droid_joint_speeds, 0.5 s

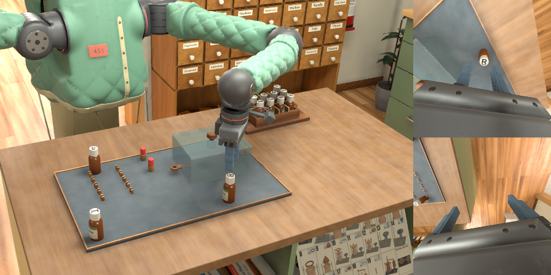R joints 0 110 11 107 112 -94 19, 598 -619 284, 0 0 -100, 0 -100 0, 110. L joints 92 21 -84 80 91 -97 -82, 883 -7 130, 0 0 -100, 63 -78 0, 40. Torso joints 527. Base. Camera 1794 -727 861, -71 50 -50, 56 83 4

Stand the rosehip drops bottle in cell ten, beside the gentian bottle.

[0.00, 0.00, 0.00, 0.00, 0.00, 0.00, 0.00, 0.00, -0.02, -0.03, -0.01, -0.03, -0.02, 0.02, -0.01, 0.64, 0.000, 0.000, 0.000, 0.000]
